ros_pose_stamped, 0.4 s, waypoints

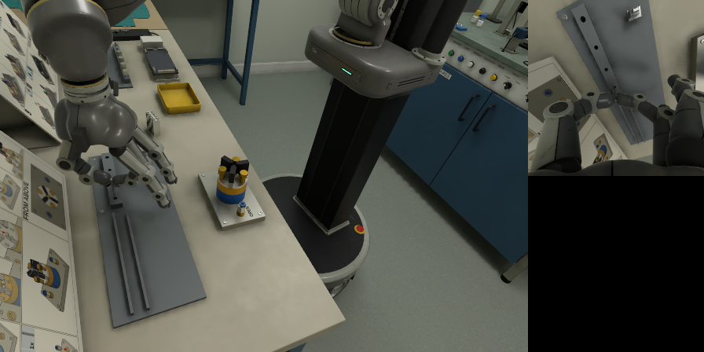R 754 128 905, -5 4 -100, -82 57 6, 1, tips 0 -14 157, 30 94 176, 0 10 160, -30 94 176. Base. Camera 841 601 1357, -51 -55 -66, -81 56 16
pose: {position: {x: 0.7544, y: 0.1284, z: 0.9047}, orientation: {x: 0.464, y: -0.885, z: -0.027, w: 0.013}}
gripper: {position: 0.0008}
thumb: {thumb_x: 0.0000, thumb_y: -0.0139, thumb_z: 0.1571}
index: {index_x: 0.0303, index_y: 0.0942, index_z: 0.1759}
middle: {middle_x: 0.0000, middle_y: 0.0102, middle_z: 0.1598}
ring: {ring_x: -0.0303, ring_y: 0.0942, ring_z: 0.1759}
base: {forward: 0.0000, left: 0.0000, turn_left: 0.000}

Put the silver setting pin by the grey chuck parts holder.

pose: {position: {x: 0.7538, y: 0.1289, z: 0.8998}, orientation: {x: 0.464, y: -0.885, z: -0.034, w: 0.016}}
gripper: {position: 0.0000}
thumb: {thumb_x: 0.0000, thumb_y: -0.0099, thumb_z: 0.1555}
index: {index_x: 0.0303, index_y: 0.0943, index_z: 0.1758}
middle: {middle_x: 0.0000, middle_y: 0.0035, middle_z: 0.1560}
ring: {ring_x: -0.0303, ring_y: 0.0943, ring_z: 0.1758}
base: {forward: 0.0001, left: 0.0000, turn_left: 0.000}
